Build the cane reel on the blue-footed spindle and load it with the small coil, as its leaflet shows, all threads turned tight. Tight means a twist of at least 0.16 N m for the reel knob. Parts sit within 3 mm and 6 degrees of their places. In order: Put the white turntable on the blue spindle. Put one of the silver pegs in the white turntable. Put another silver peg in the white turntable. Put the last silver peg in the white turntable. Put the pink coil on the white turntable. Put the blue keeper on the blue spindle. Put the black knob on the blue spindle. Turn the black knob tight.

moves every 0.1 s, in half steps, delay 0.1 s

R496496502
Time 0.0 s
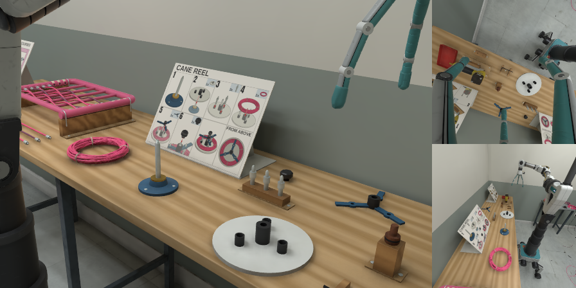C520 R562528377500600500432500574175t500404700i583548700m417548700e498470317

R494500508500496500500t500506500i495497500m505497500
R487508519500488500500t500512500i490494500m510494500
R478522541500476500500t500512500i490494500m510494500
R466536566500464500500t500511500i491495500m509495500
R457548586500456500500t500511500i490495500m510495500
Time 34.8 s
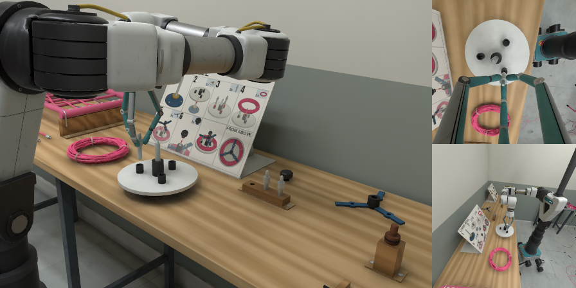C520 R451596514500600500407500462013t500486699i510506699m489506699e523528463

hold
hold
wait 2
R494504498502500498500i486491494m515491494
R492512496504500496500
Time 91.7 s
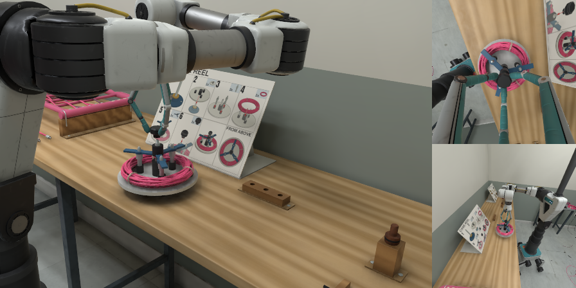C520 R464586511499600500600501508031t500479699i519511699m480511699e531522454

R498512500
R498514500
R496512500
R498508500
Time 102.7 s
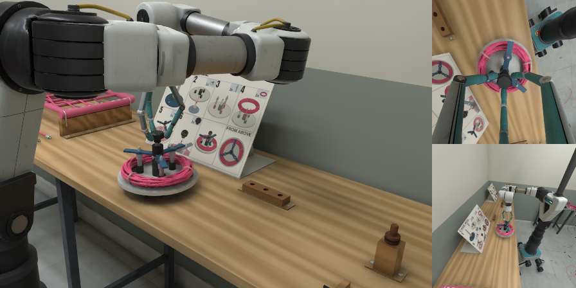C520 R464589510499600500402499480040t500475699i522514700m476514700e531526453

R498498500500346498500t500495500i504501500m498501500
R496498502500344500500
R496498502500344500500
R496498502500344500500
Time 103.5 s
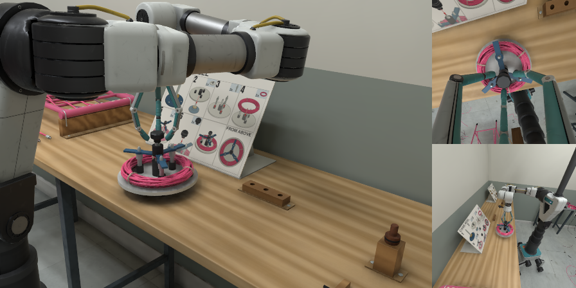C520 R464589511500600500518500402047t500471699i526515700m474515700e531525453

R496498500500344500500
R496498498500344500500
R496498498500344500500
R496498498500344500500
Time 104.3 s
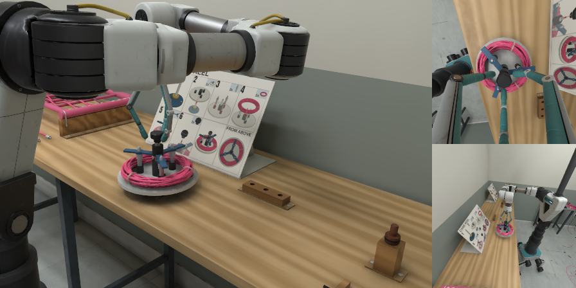C520 R464589511500600500593500536047t500471699i526515700m474515700e531524453

R498498498500344500500
R498498498500344500500e504494494
R498498498500344500500
R498498500500346500500
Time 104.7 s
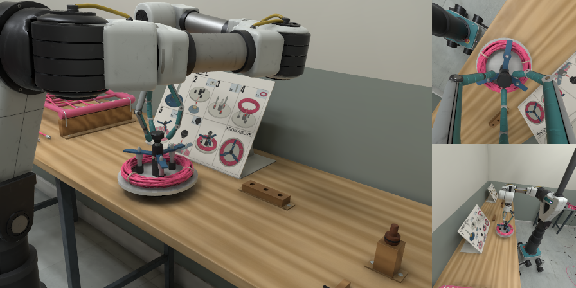C520 R464589510500600500545500589047t500471699i526515700m474515700e531524453

R498498500500348500500t500502500i498498500m503499500
R498498500500366500500t500504500i496497500m505498500
R498498498500388500500t500504500i496497500m505497500
R498498498500426498500t500504500i496498500m504497500
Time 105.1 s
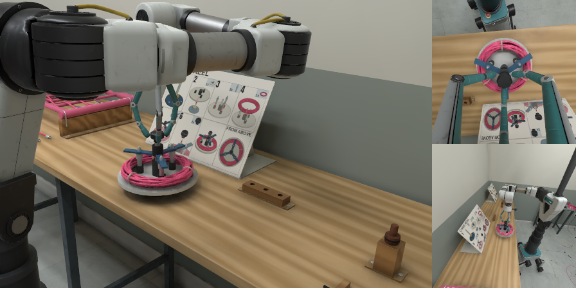C520 R464589511500600500469500595040t500474699i523513700m477513700e531524453

Rt500504500i496498500m504497500
Rt500504500i496498500m501500500
Rt500504501i500499500
Rt500504500
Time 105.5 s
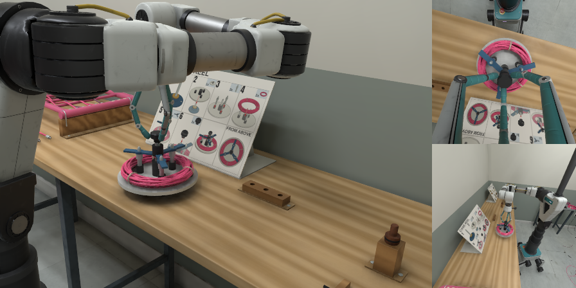C520 R464589510500600500447500585034t500478699i520512700m479511700e531524453

Rt500502499i495497498m506498498
R496498500t500505497i488493496m512494496
Rt500507497i486492496m513493496
hold
Ri488494497
R496496500500504500500
R496496500500526500500
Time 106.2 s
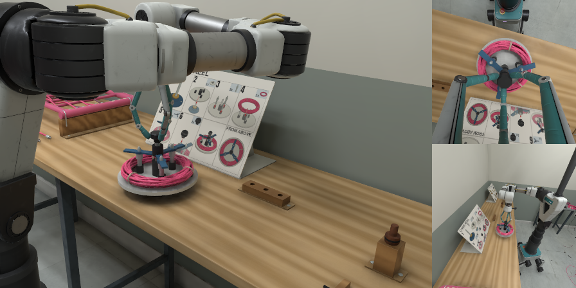C520 R464589510500600500447500585031t500480698i520511699m480510699e531524453

R496496500500554500500
R496496500500592500500
R496498500500622500500e502498496
R496498500500642500500
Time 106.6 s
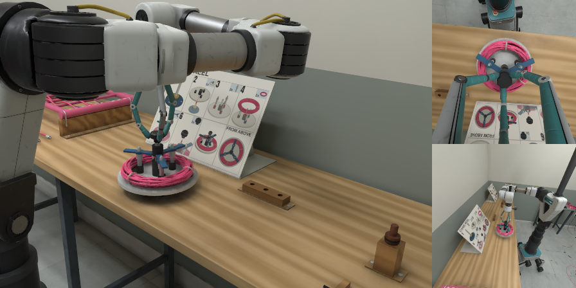C520 R464589510500600500475500597031t500480699i520511700m480511699e531524453

R496498500500650500500i487496496
R496498500500654500500
R498496502500656500500
R498496502500656500500
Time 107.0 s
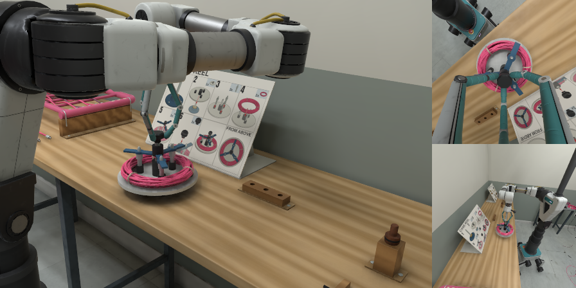C520 R464589510500600500551500586031t500480699i520511699m480511699e531524453

R498496502500656500500
R500498500500656500500t500508498i486496496e504498494
R500498500500656500500t500510497i484495495m514493496
R500496500500656498500t500511497i483494495m515493495
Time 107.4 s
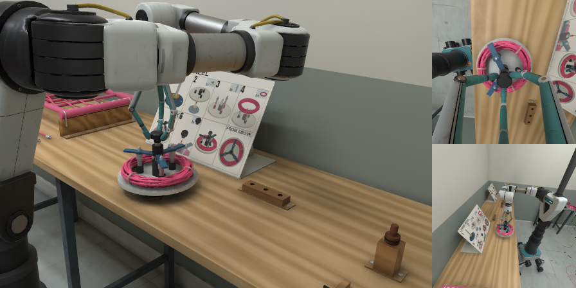C520 R464589511500600500598501520031t500479699i520510699m480510699e531524453

R500496500500654498500t500512497i482494495m516492495
R500496500500654498500
R502498498500656500500
R502498498500656500500
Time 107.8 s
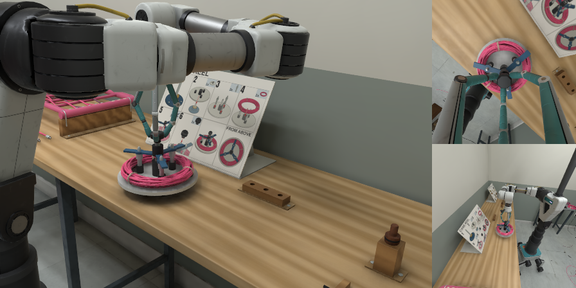C520 R464589511500600500581500442030t500479699i519511699m480510699e531524453

R502498498500656500500
R500498496500656498500
R500498496500656498500e502498496
R500498496500656498500
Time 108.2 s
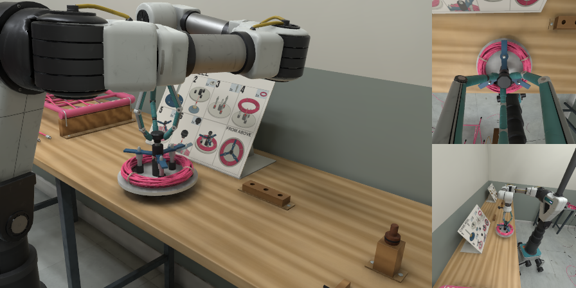C520 R464589511499600500522500402030t500480699i518511699m479509699e531525453

R500496496500654500500i484493495m518494495
R498498496500654500500
R498498496500654500500
R498498494500656500500
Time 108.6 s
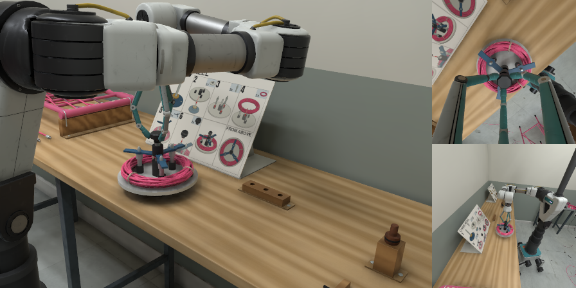C520 R464590511500600500435500424030t500480699i519511699m480511700e531525453

R496498494500656500500
R496498496500656500500e502500498
R496498496500652500500
R496498496498636500500
